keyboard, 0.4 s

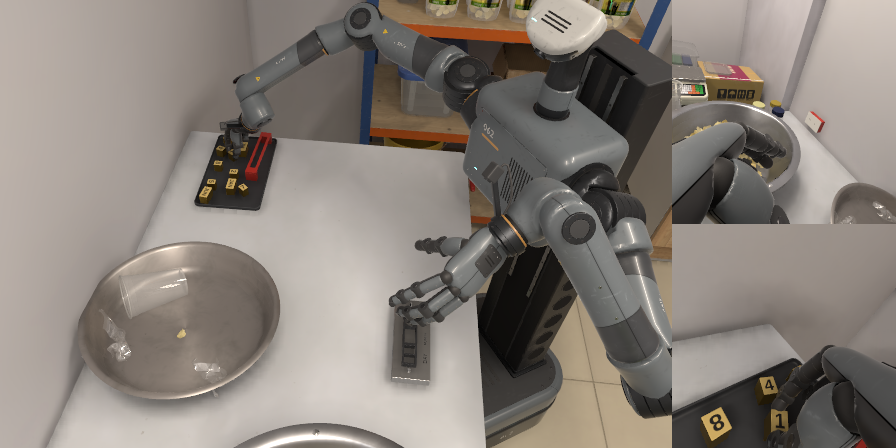R -284 1077 1285, -19 97 -12, -41 4 91, 6, tips 15 31 123, 25 62 125, 6 44 65, -13 41 58. L 124 692 540, -72 62 30, 35 -6 94, 96, tips 17 13 122, 29 -106 123, 6 -107 125, -18 -107 121. Base. Camera 1109, 1 73 68, 100 -1 0

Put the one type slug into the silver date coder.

R> d1 r21 s1 x6
